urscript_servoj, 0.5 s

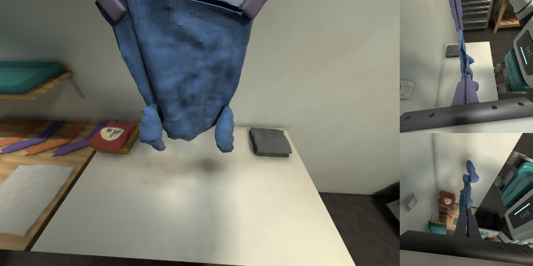R joints 126 26 -84 62 -43 100 -42, 456 -61 541, -6 54 -84, -99 -12 0, 3. L joints 135 43 -94 78 -40 96 -34, 432 145 541, 7 -54 -84, -99 -12 -1, 3. Torso joints 396. Base. Head 3 46. Camera 151 4 566, 70 3 -72, 5 -100 0
servoj([2.1905, 0.4560, -1.4638, 1.0892, -0.7484, 1.7497, -0.7399]) # right
rq_move(248) # right
servoj([2.3608, 0.7552, -1.6382, 1.3672, -0.6951, 1.6680, -0.5921]) # left
rq_move(250) # left
set_torso([0.396])
set_base([0.000, 0.000, 0.0000])
set_head([0.0500, 0.7981])

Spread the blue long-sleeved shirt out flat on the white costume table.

servoj([2.2054, 0.6219, -1.4161, 1.3849, -0.6516, 1.7079, -0.5231]) # right
rq_move(243) # right
servoj([2.3886, 0.8389, -1.5919, 1.5527, -0.5994, 1.6620, -0.4312]) # left
rq_move(255) # left
set_base([0.000, 0.000, 0.0003])
